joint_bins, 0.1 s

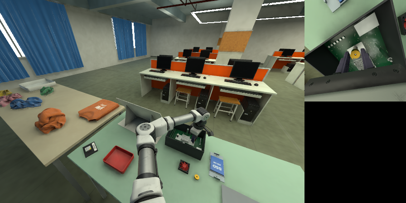R joints -21 83 87 83 98 92 65, 789 -202 74, 1 0 -100, -80 60 -1, 31. Torso joints 655. Base. Camera 259 15 670, 85 14 -51, 16 -99 0

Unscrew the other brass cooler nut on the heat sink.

127 129 130 128 126 126 174 73 128 128 128 128
